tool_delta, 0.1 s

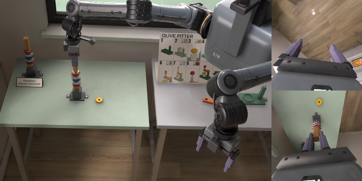R -210 1146 1282, 1 100 0, 12 0 -99, 22. L 307 929 632, 0 100 0, 72 0 -69, 94. Base. Camera 1390, 5 72 70, 100 -7 0

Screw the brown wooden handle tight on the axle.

R500500499500500544498 L500500500 B500500500
